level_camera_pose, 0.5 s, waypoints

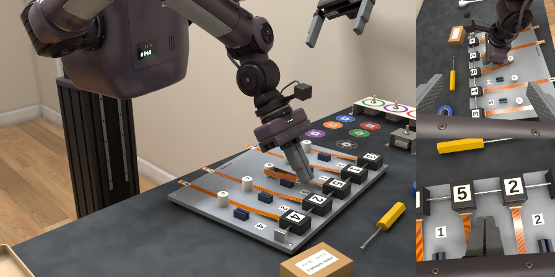R 173 433 819, 40 83 -39, -69 0 -72, 1. L 251 202 994, -38 65 -65, -60 36 71, 110. Camera 485, -1 39 92, 100 3 0
R543608455540583461431500428001 L563551499462565435440536571110

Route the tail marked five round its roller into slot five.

R543611454534590471433501425000 L563551498462565435440536571110
